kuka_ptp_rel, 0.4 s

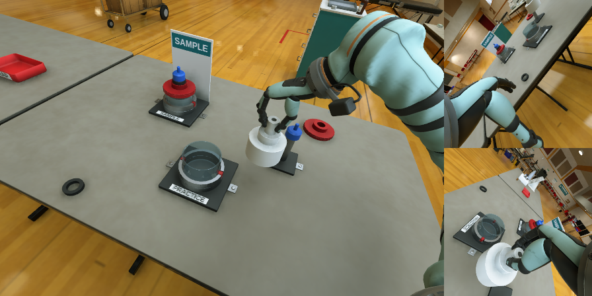R joints 43 81 5 124 121 -102 50, 464 -287 999, 1 -1 -100, 86 51 0, 16, tips 13 25 104, 17 52 105, 3 55 105. L joints 36 72 6 117 124 -103 20, 474 305 942, 2 4 -100, -63 78 2, 81, tips 13 17 100, 18 -96 100, 4 -96 102. Torso joints 148. Base. Head -24 32. Camera 208 -37 1260, 61 -34 -71, -39 -91 10

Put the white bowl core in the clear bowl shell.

R: PTP_REL {A1 23.29, A2 -12.57, A3 -22.26, A4 -4.25, A5 -6.01, A6 -3.80, A7 5.95}
R: GRIP(1.3)
R: SET_thumb({thumb_x 0.0, thumb_y 1.1, thumb_z 0.0})
L: PTP_REL {A1 -0.12, A2 0.07, A3 0.15, A4 0.14, A5 0.05, A6 0.02, A7 0.06}
